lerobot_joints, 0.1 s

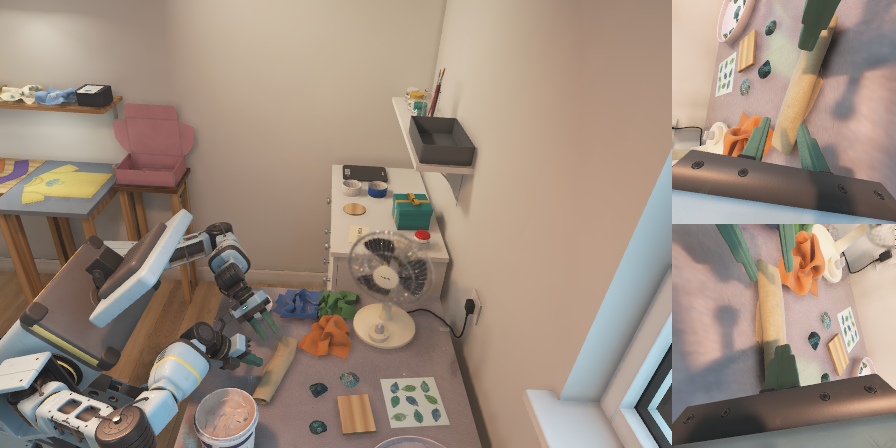R joints 150 32 -97 118 -121 65 3, 595 -35 79, 68 30 -66, 71 -4 71, 0. L joints 134 42 -81 118 -118 65 -21, 610 84 79, 63 -40 -66, -70 5 -71, 38. Torso joints 164. Base. Camera 786 -988 1129, 0 86 -52, 100 3 6
{"right_j1.pos": 149.9, "right_j2.pos": 31.6, "right_j3.pos": -97.4, "right_j4.pos": 118.4, "right_j5.pos": -121.1, "right_j6.pos": 65.1, "right_j7.pos": 2.8, "right_grip.pos": 0, "left_j1.pos": 134.2, "left_j2.pos": 42.4, "left_j3.pos": -80.6, "left_j4.pos": 118.1, "left_j5.pos": -118.1, "left_j6.pos": 64.8, "left_j7.pos": -21.1, "left_grip.pos": 34, "t1.pos": 164.4, "forward.pos": 0.0, "left.pos": 0.0, "turn_left.pos": 0.0}

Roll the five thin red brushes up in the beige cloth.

{"right_j1.pos": 150.5, "right_j2.pos": 31.0, "right_j3.pos": -97.4, "right_j4.pos": 114.3, "right_j5.pos": -113.3, "right_j6.pos": 64.3, "right_j7.pos": 0.6, "right_grip.pos": 36, "left_j1.pos": 135.3, "left_j2.pos": 39.8, "left_j3.pos": -80.4, "left_j4.pos": 111.5, "left_j5.pos": -108.6, "left_j6.pos": 66.1, "left_j7.pos": -27.5, "left_grip.pos": 71, "t1.pos": 164.6, "forward.pos": -0.2, "left.pos": 0.0, "turn_left.pos": 0.0}
